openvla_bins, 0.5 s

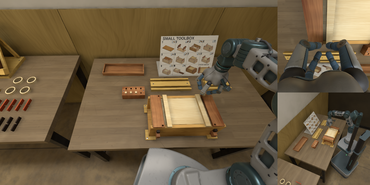R 363 -15 677, -1 58 81, -72 -57 40, 27, tips 0 -23 158, 23 0 157, 0 23 157, -23 0 158. Base. Head 22 54. Camera 1545, 0 -59 -81

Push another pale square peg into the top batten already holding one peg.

41 120 153 128 128 128 44 128 128 128 129 128 128 128 129 128 128 128 128 128 128 128 128 128
